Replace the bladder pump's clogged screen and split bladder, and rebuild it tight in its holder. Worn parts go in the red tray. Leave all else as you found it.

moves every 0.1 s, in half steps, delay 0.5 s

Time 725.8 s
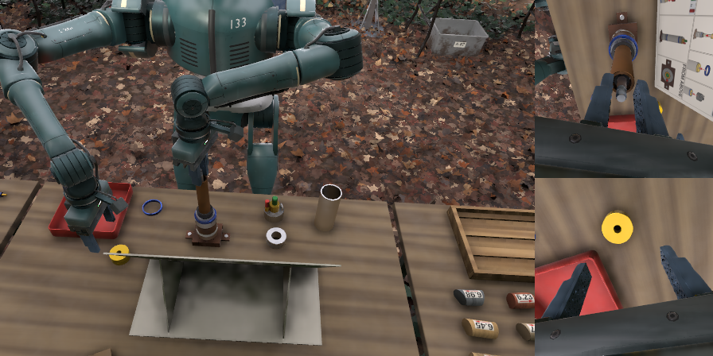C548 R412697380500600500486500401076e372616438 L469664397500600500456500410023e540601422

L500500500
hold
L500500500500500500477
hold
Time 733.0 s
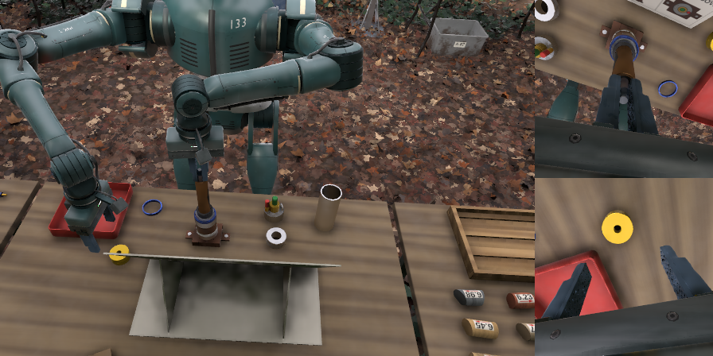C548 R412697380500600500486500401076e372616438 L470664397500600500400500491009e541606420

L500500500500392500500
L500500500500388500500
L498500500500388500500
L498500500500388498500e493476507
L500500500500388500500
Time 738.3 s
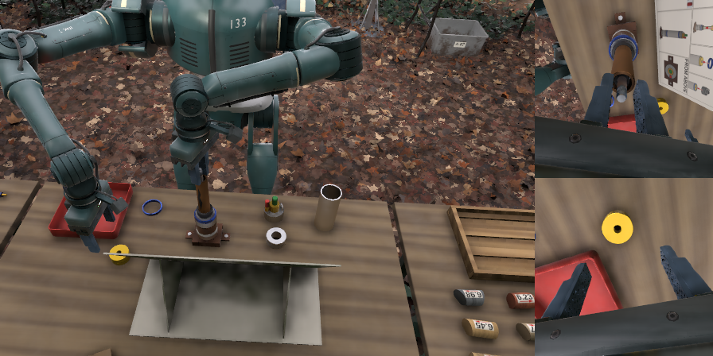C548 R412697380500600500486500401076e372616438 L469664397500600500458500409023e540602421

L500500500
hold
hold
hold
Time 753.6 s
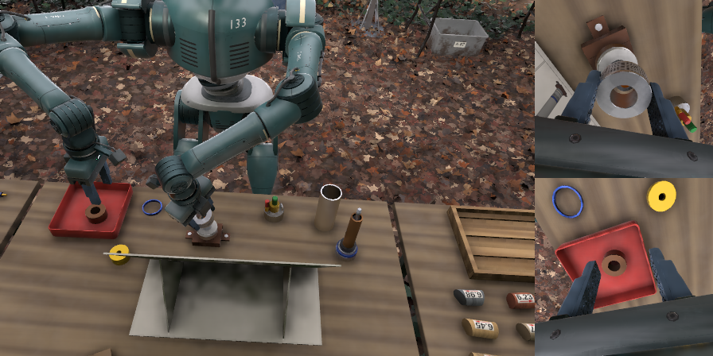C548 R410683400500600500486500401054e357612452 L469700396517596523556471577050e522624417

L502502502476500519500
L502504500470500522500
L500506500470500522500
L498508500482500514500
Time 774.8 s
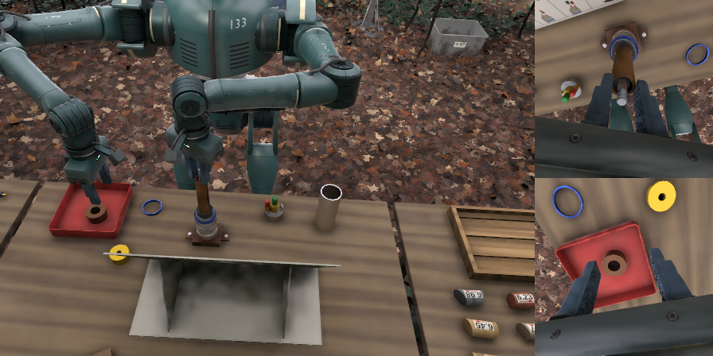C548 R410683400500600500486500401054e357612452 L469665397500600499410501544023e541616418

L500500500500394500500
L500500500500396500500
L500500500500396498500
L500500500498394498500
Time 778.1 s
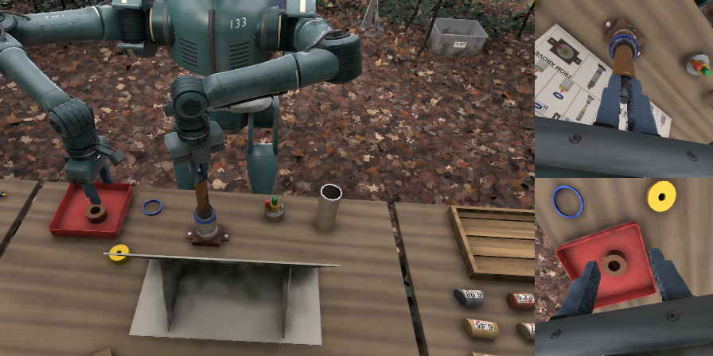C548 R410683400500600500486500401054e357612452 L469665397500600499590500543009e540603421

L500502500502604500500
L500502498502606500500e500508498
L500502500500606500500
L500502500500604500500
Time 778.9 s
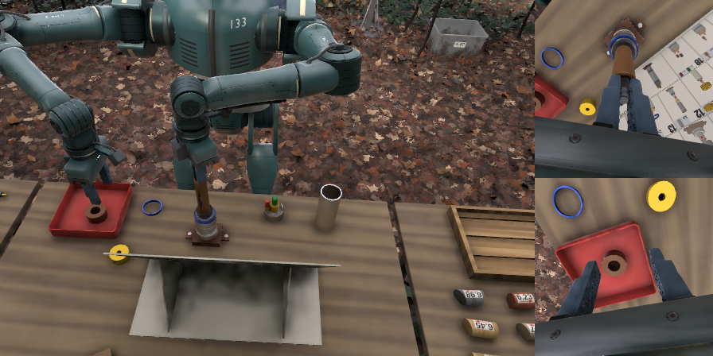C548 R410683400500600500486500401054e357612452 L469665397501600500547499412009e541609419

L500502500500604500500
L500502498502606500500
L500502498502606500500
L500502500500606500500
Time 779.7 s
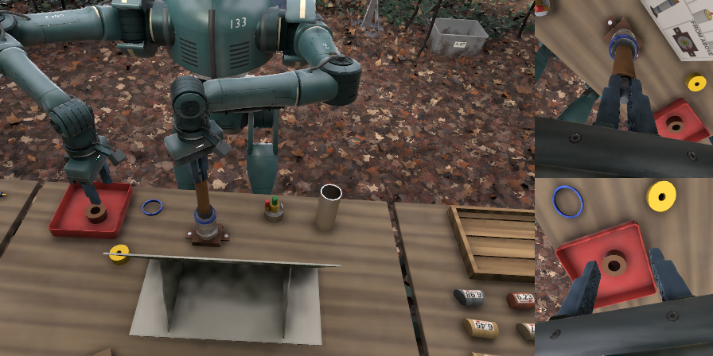C548 R410683400500600500486500401054e357612452 L469665397500600500412500452009e541614418

L500502498502604500500
L500502498500598500500
L500502500500564500500
hold
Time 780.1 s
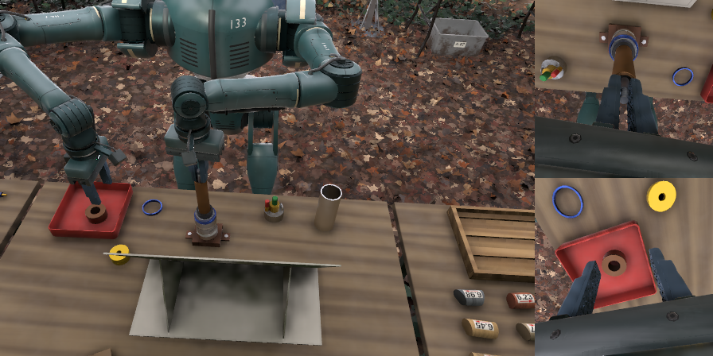C548 R410683400500600500486500401054e357612452 L469665397500600499402501519009e541615418

hold
hold
L498502500500500500514
hold
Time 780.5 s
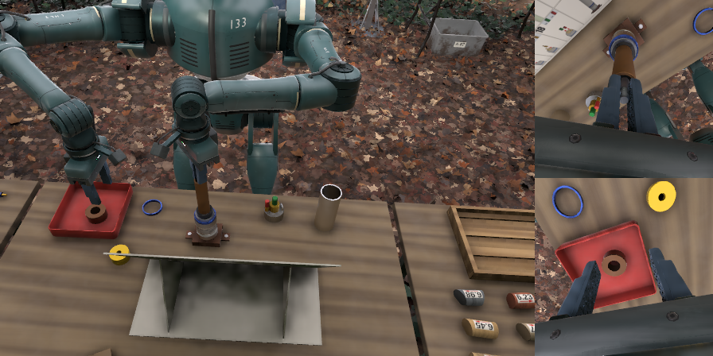C548 R410683400500600500486500401054e357612452 L469665397500600500447501585009e541617418

L500500500
hold
L500500500500474500500
L500500500500432500500
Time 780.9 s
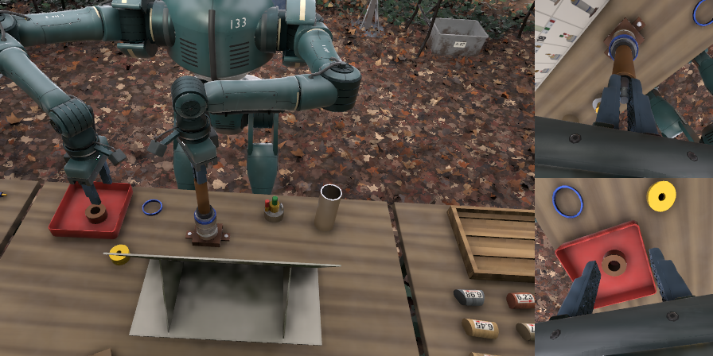C548 R410683400500600500486500401054e357612452 L469665397500600500451500587010e541617418

L500500500498402500500
L500500500498392498500e500486502
L500500500500390498500
L500500500500390500500
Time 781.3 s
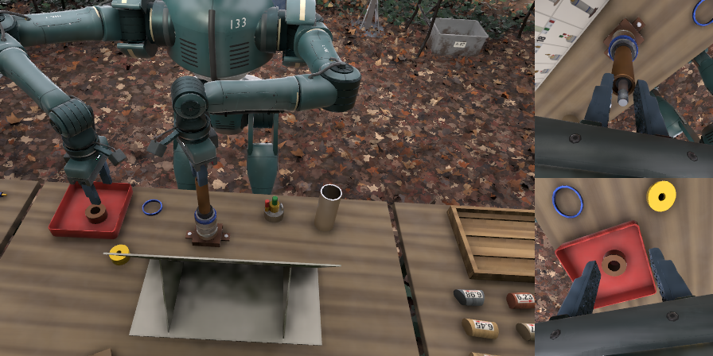C548 R410683400500600500486500401054e357612452 L469665397500600500449500586023e541617418

L500500500498392500500
L500500500498392500500
L500500500500390500500
L500500500500390500500
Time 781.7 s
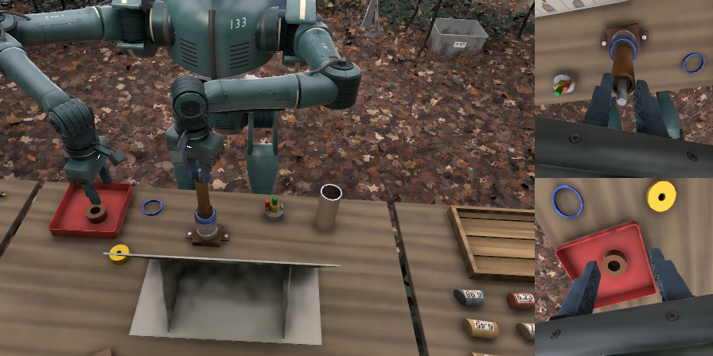C548 R410683400500600500486500401054e357612452 L469665397501600499405501532023e541616418

L500500500500390500500e500488502
L500500500498392500500
L500500500498392500500
L500500500500390500500
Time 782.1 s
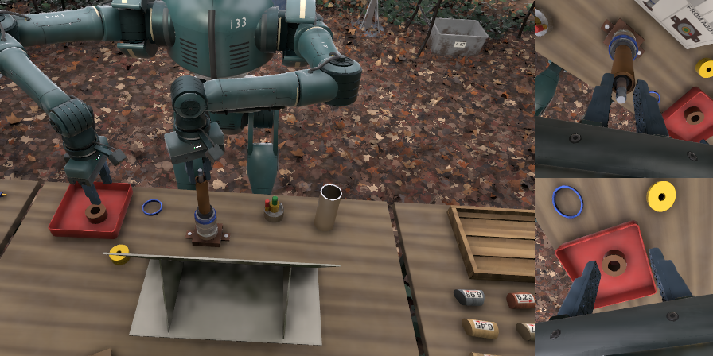C548 R410683400500600500486500401054e357612452 L469665397500600499412500453023e541614418

L500500500500390500500
L500500500500390498500e498482504
L500500500500390498500
L500500500498390500500
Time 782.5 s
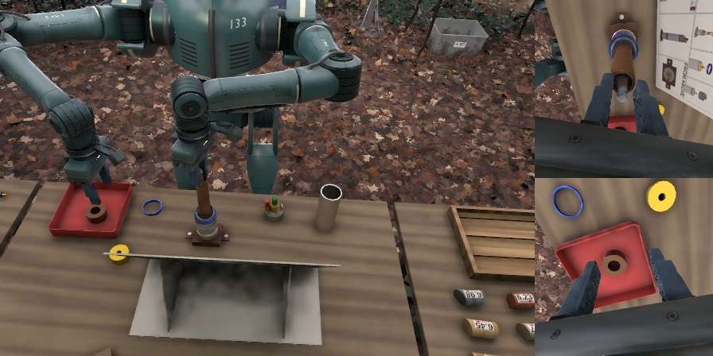C548 R410683400500600500486500401054e357612452 L469665397500600499473499404023e541612419

L500500500498392500500
L500500500500392500500
L500500500500390500500
L500500500498390498500
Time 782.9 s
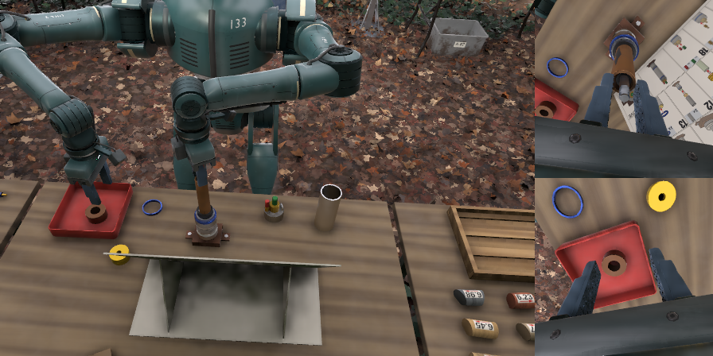C548 R410683400500600500486500401054e357612452 L469665397500600500543500410023e541610419

L500500500498390498500e493478505
L498500500500392500500
L500500500500392500500
L500500500500390500500
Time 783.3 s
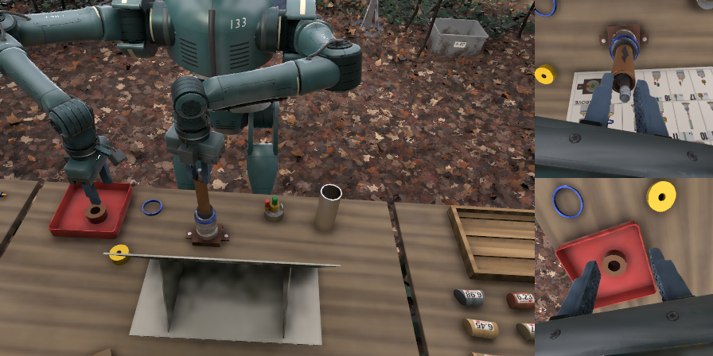C548 R410683400500600500486500401054e357612452 L469665397500600500598500479023e541607420

L500500498498414500500
L498500498498458500500
hold
L500500500
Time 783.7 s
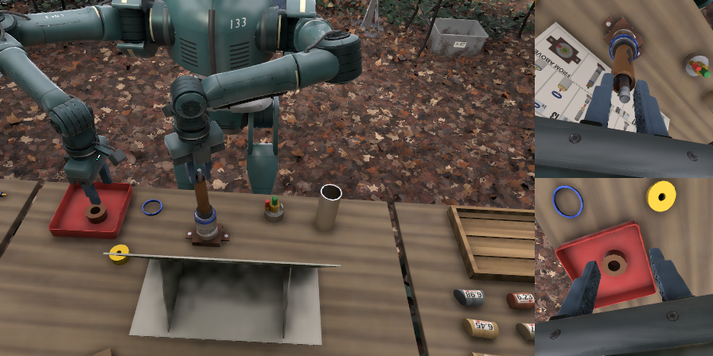C548 R410683400500600500486500401054e357612452 L469665397500600500583500556023e540603421

hold
L500500500500500500477
hold
hold
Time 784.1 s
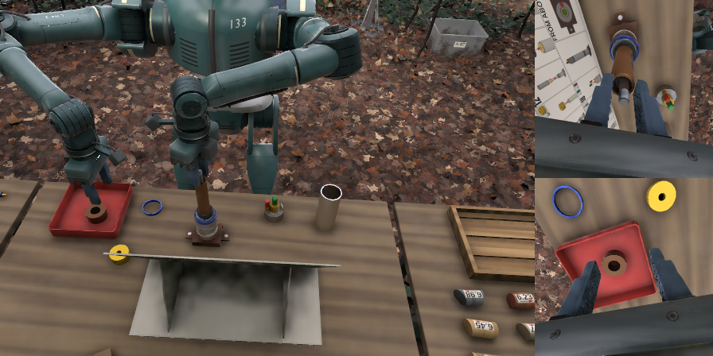C548 R410683400500600500486500401054e357612452 L469665397500600499546501589023e539600422

hold
hold
hold
L502502498500524500500
L502502498500568500500
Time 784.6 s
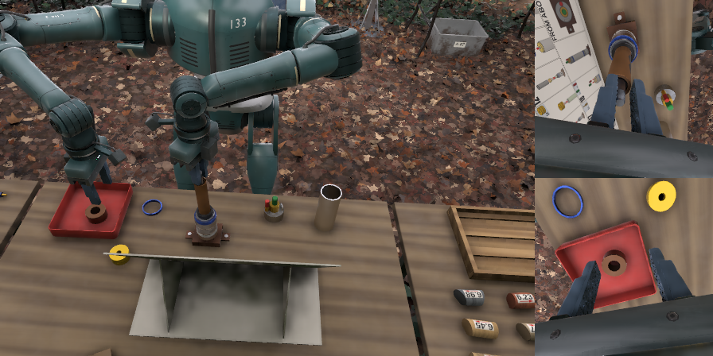C548 R410683400500600500486500401054e357612452 L469665397500600499546500589009e539600422

L502504500500600500500
L500504500500610500500
L500504498500610500500
L500504498500610500500
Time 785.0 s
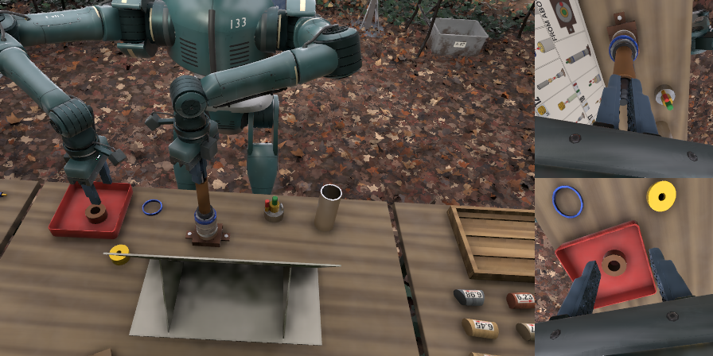C548 R410683400500600500486500401054e357612452 L469665397500600500548500588009e539600422

L500504498500610500500
L500504500500610500500e502510498
L500504500500612500500
L500504498500612500500
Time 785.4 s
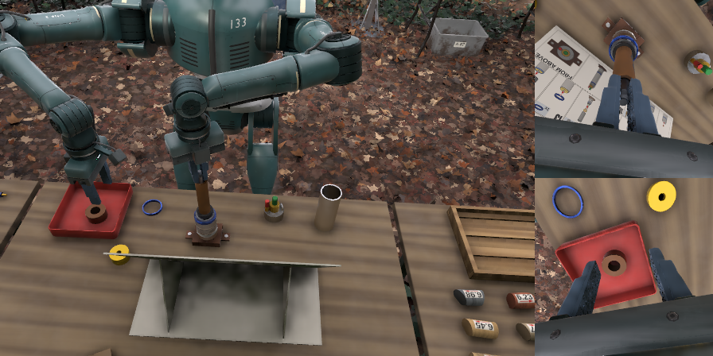C548 R410683400500600500486500401054e357612452 L469665397500600499594500535009e540604421

L500504498502610500500
L500504498502610500500
L500504500500612500500
L500504500500612502500
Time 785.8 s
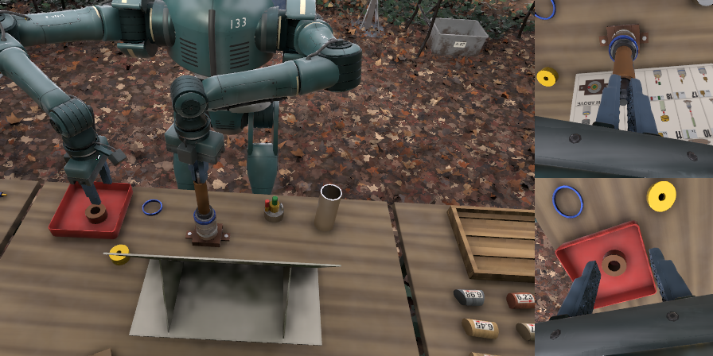C548 R410683400500600500486500401054e357612452 L469665397500600499590499456009e541607420

L500504500500610500500
L500504498502610500500
L500504498502612500500e502506500
L500504500500612500500
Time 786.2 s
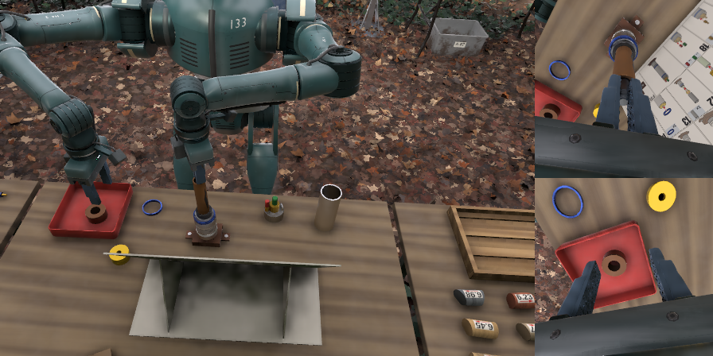C548 R410683400500600500486500401054e357612452 L469665397501600500529499404009e541610419

L500504500500610500500
L500504500500610500500
L500504500500612500500
L500504500500612500500
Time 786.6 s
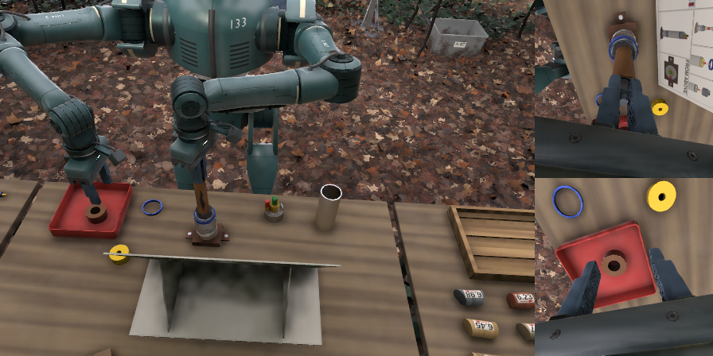C548 R410683400500600500486500401054e357612452 L469665397500600500450500414009e541613419

L500504500500610500500
L498504500500610500500
L498504500500612500500
L500504500500612500500
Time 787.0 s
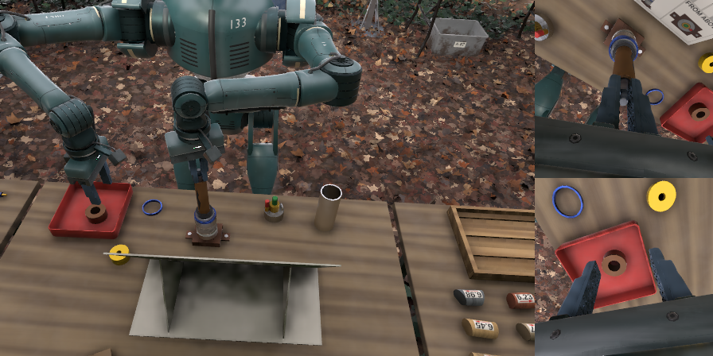C548 R410683400500600500486500401054e357612452 L469665397500600500403500478009e541614418

L500504500500588500500
L500504500500544500500
hold
hold
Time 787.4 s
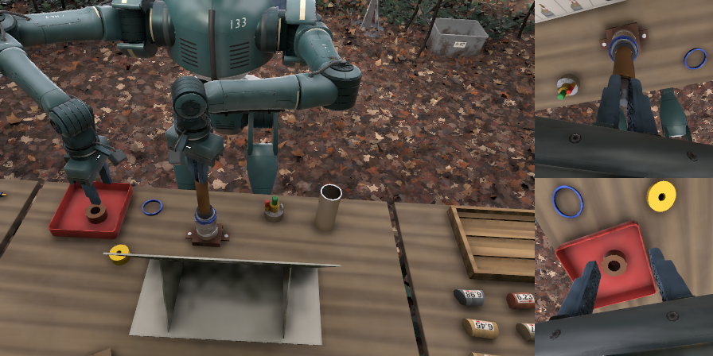C548 R410683400500600500486500401054e357612452 L469665397500600499417500555010e541617418

L500502500500502498536
hold
L500502500500500500500
hold
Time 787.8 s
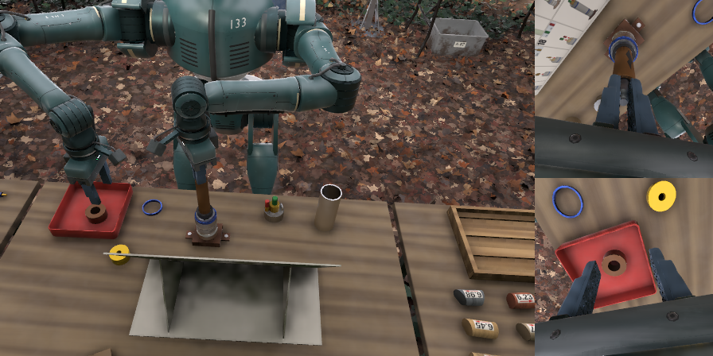C548 R410683400500600500486500401054e357612452 L469665397500600499453501588009e541618418

hold
hold
L500496500500500500533
L500472500
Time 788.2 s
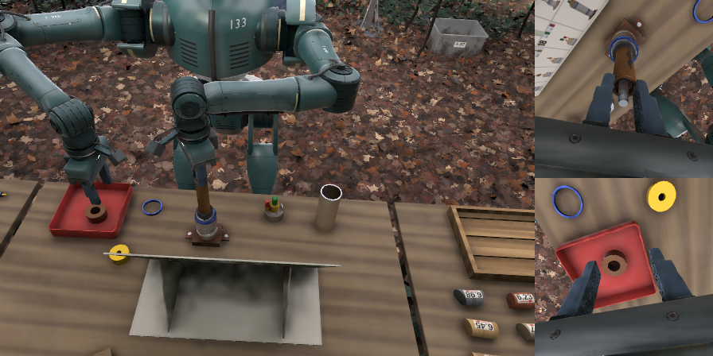C548 R410683400500600500486500401054e357612452 L469665397500600499454501589026e541618418

R504498500 L506446499500498500500
R524488499 L532442498500490500500e525466509
R550474498 L566458498500480500500e558476515
R574462497 L594486497500474500500e581494521
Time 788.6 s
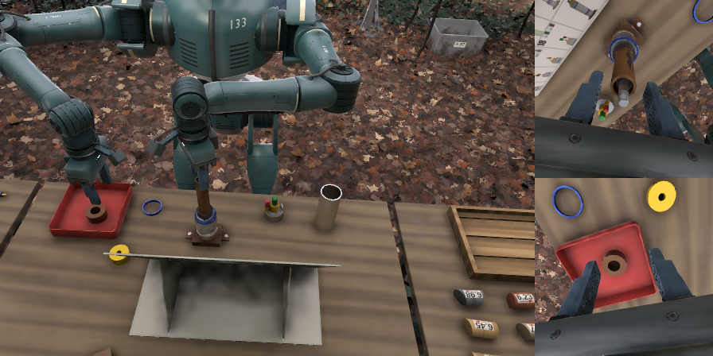C548 R410683400500600500486500401054e357612452 L469665397500600499454501589045e541618418

R590456495 L606510495502472500500e594510527
R596452497 L610526495502470500500
R598450496 L610532495500470500500
R598450496 L608532497500470498500
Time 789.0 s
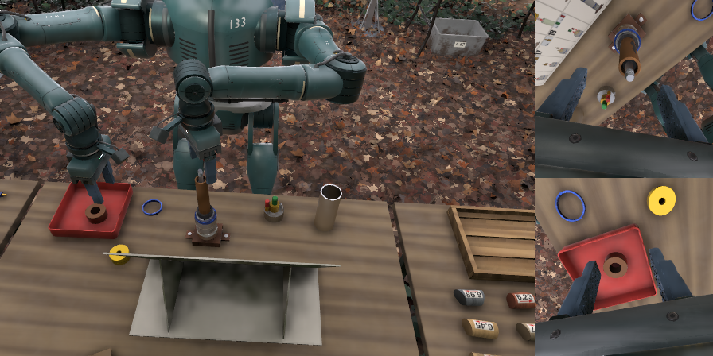C548 R413682400500600500486500401054e358612451 L474655397500600499450501586078e543613419

R598452496 L606532497502468498500
R598452496e581466470 L602532496500468500500
R594452495 L596532497500470500500
R584456496 L578524499500470500500
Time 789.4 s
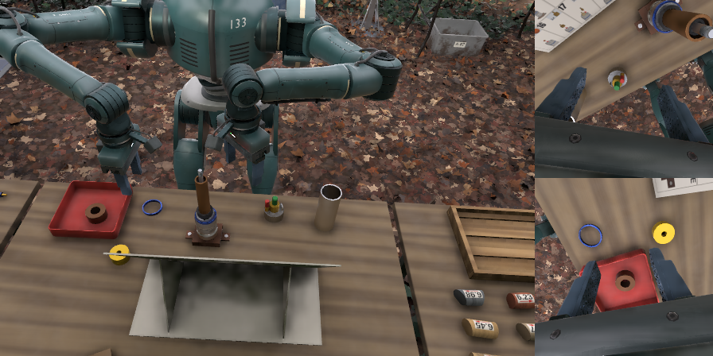C548 R430673399500600500486500401054e369606442 L494657396500600500434500575078e562614424

R572464497 L556518497500472500500
R552474498502500500500 L528510499500482498500
R536482498
R518492498 L500498500
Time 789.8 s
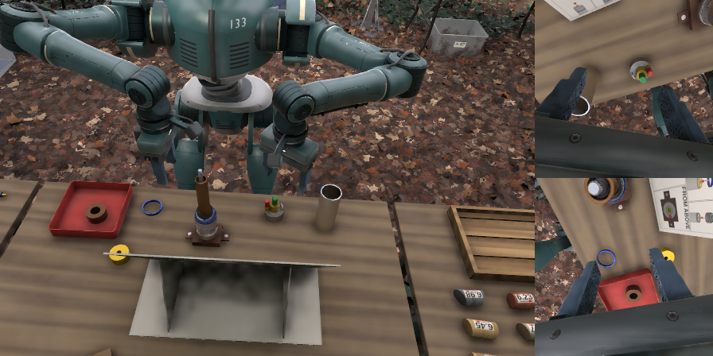C548 R454661398500600500486500401054e385600434 L519665395500600500417500556078e580619435

hold
hold
hold
hold
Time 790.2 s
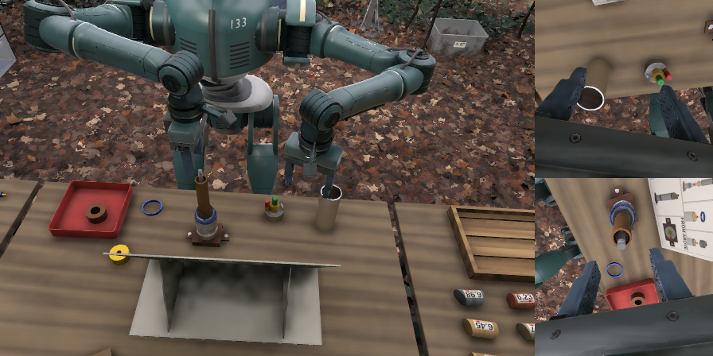C548 R468654397500600500486500401054e400596431 L529668394500600500409500541078e587622441

R500522500498500500489
R500546500
R500562500
R500564500
R500566502
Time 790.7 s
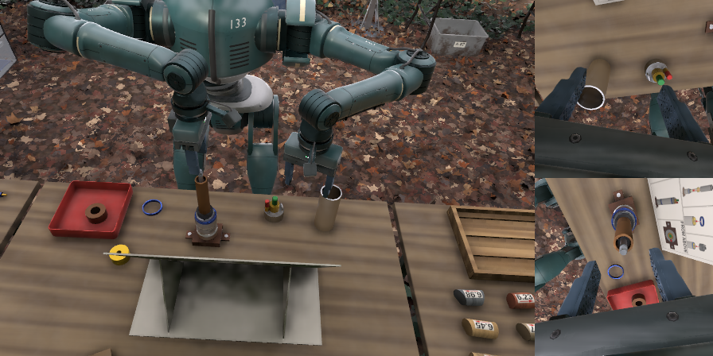C548 R469653397500600500486500401054e402596430 L529668394500600500409500541078e587622441

R500560500
R500546500
R500530500
R500514500
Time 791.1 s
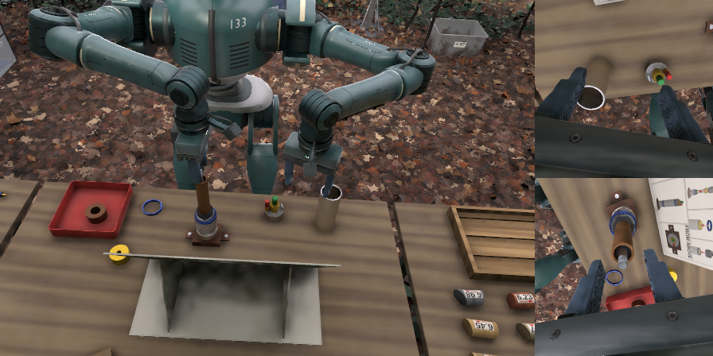C548 R469663397500600500486500401043e402599429 L529668394500600500409500541078e587622441

hold
hold
R500500500500500500481
hold
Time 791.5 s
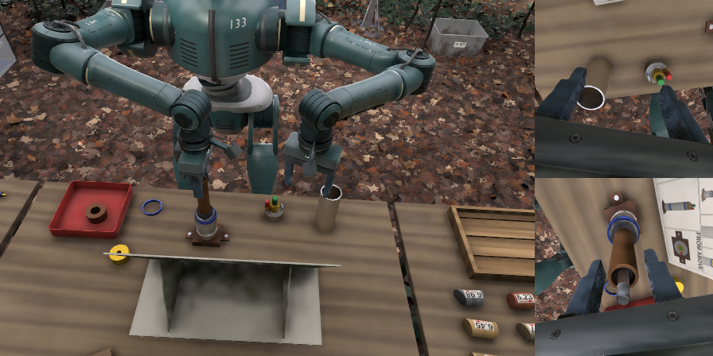C548 R469674397500600500486500401043e402605427 L529668394500600500409500541078e587622441

hold
hold
R500498500
R500486500
R500472500
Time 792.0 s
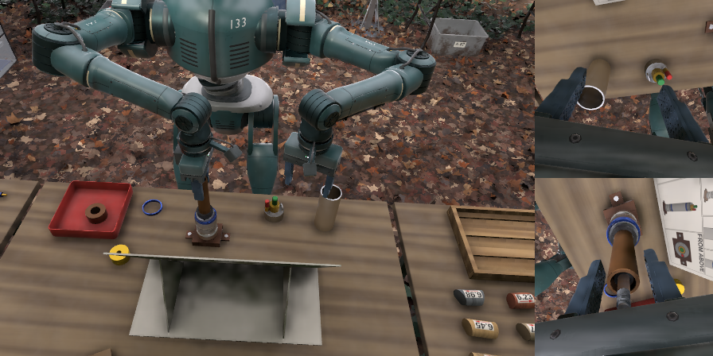C548 R469676397500600499486499401043e402606427 L529668394500600500409500541078e587622441

R500452500
R500438500e501468510
R500428500e501464512
R500424500e502464514
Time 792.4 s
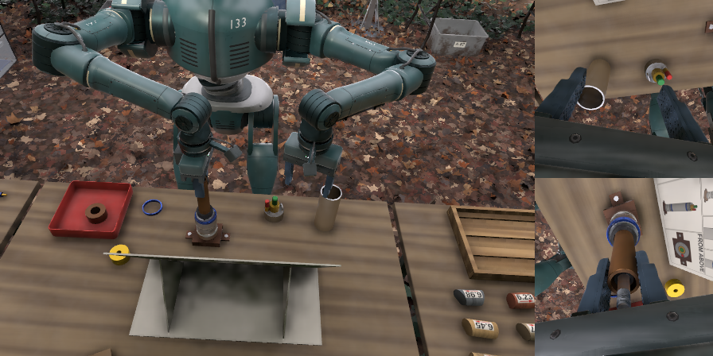C548 R469676397500600499486499401027e402606427 L529668394500600500409500541078e587622441

R500422500e504464514
R500424500e506466513
R500426500
R500432500
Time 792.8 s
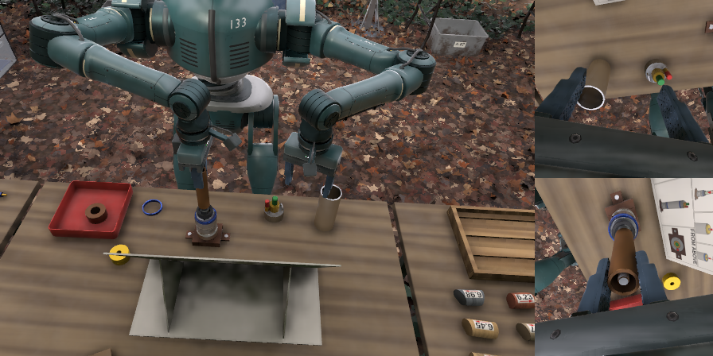C548 R469666397500600499486499401027e401602428 L529668394500600500409500541078e587622441

R500442500
R500458500
R500478500
R500494500
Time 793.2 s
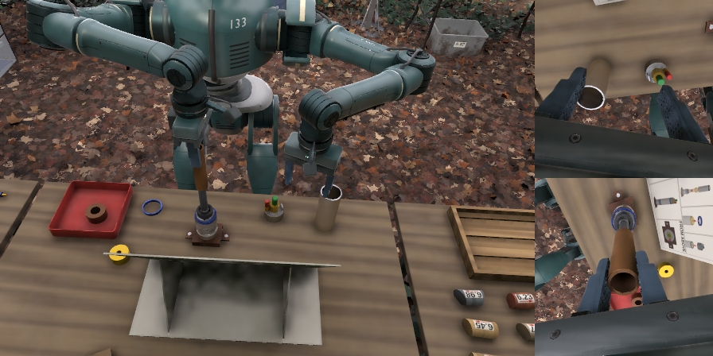C548 R469650397500600499486499401027e402594431 L529668394500600500409500541078e587622441

hold
hold
R473500507
R442500517
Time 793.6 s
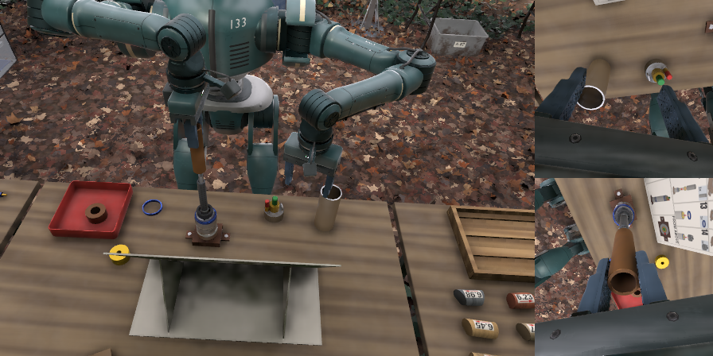C548 R469637397500600499486499401027e403589433 L529668394500600500409500541078e587622441

R415500526
R401500532 L500500500
R393498533e401504546
R391498533e403508552
R391500533e408516555
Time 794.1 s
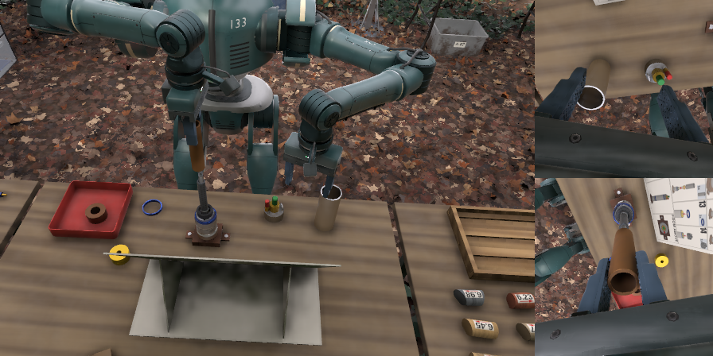C548 R469636397500600499486499401027e402589434 L529668394500600500409500541078e587622441

R391502533e413522561
R391502533e419526566
R391502533e424532570 Le500494500
R391508535e430538571
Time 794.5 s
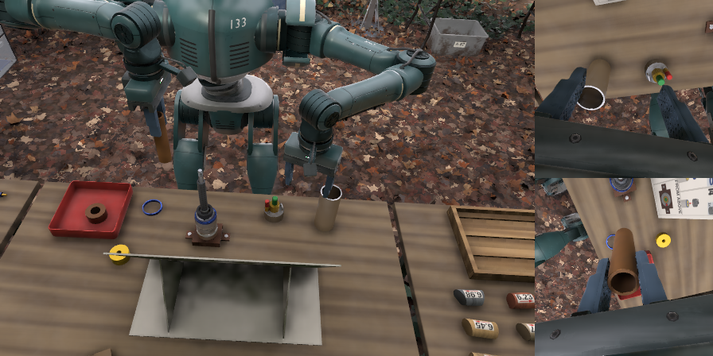C548 R450637403500600499486499401027e382590441 L529668394500600500409500541078e587622441

R393516535e436542572
R397530530
R403544530
R415564526
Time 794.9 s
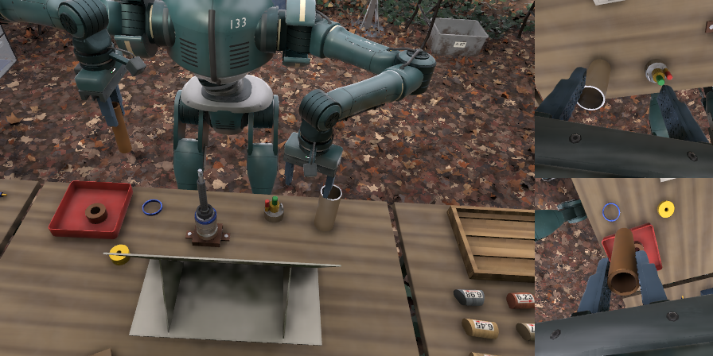C548 R424637412501600500486500401027e363594455 L529668394500600500409500541078e587622441

R426578523
R444592517
R459602511
R475606507
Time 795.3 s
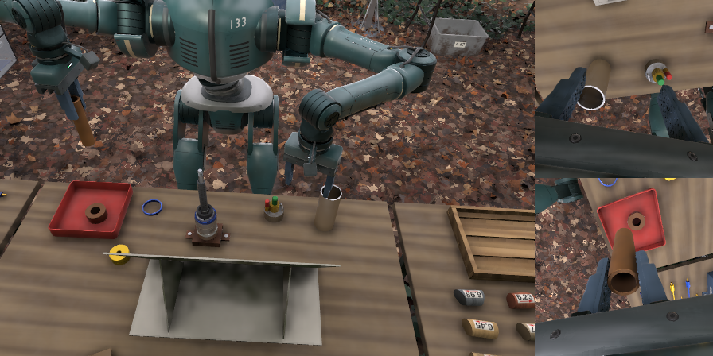C548 R401640419501600500486500401027e348604471 L529668394500600500409500541078e587621442

R486610504
R496610500
R500608500
R500594500e503508494
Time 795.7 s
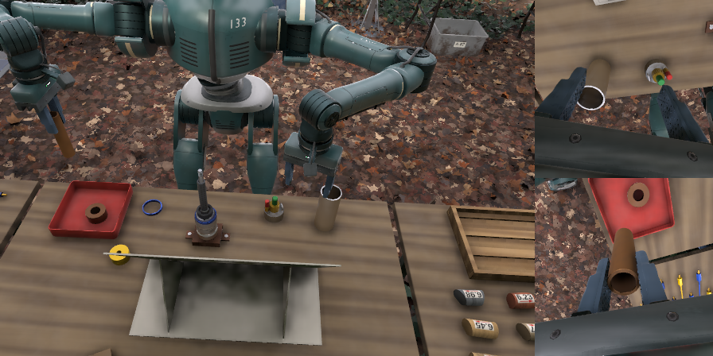C548 R385657425501600500486500401027e341616484 L529668394500600500409500541078e587621442

R500578500e501504490
R500554498e503502490
R502538500
R500516498
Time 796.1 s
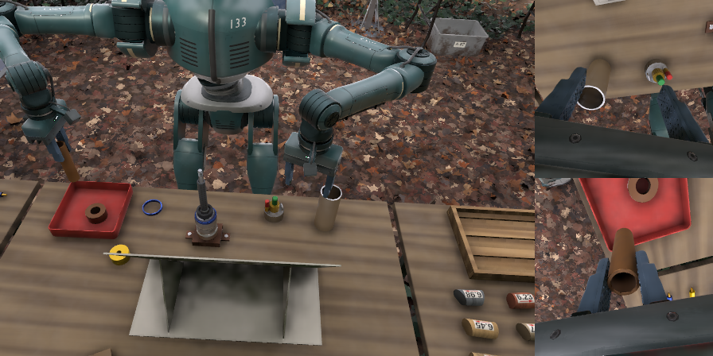C548 R381678426501600501487501401027e340623488 L529668394500600500409500541078e587621442

R500504500
hold
hold
R500502500
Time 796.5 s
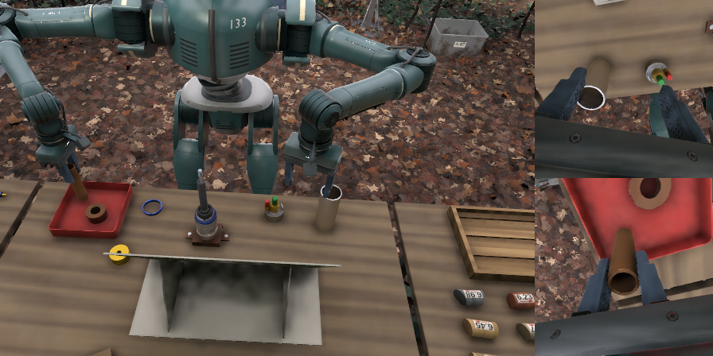C548 R381698426500600501487501401027e340624486 L529668394500600500409500541078e587621441

R500502500500500500516
R500502500
hold
hold
R500496500500500500512
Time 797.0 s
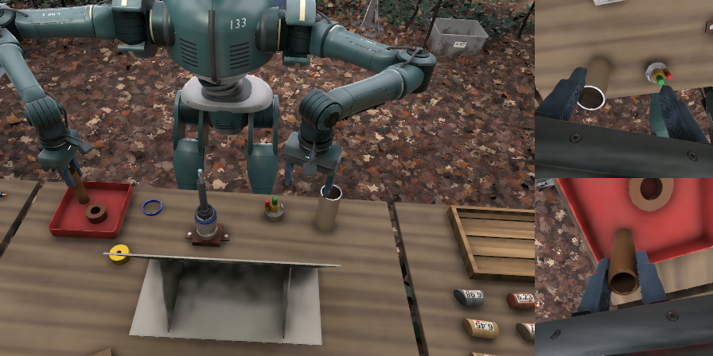C548 R381700426500600500487500401027e340624485 L529668394500600500409500541078e587621441

R500472500
R500444500
R500424502
R500416502
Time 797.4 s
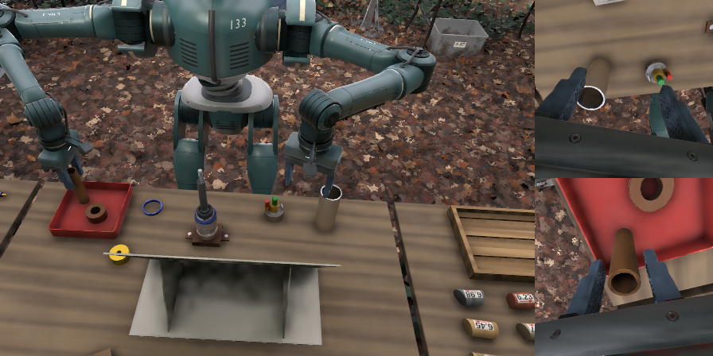C548 R381701426500600500487500401043e340625485 L529668394500600500409500541078e587621441

R500424500
R500444500
R498470502
R498490500
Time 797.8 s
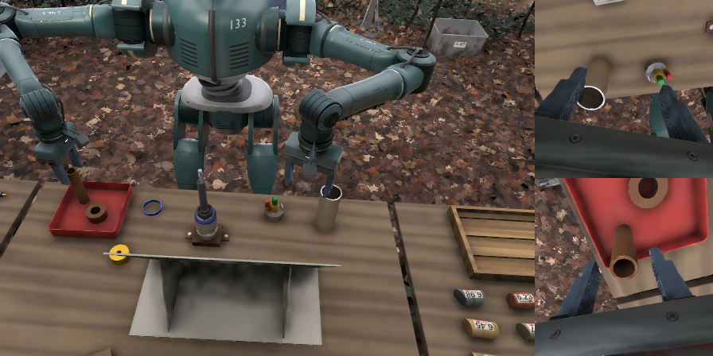C548 R381693426500600500487500401055e340624487 L529668394500600500409500541078e587621441

R500500500
hold
hold
B499499506
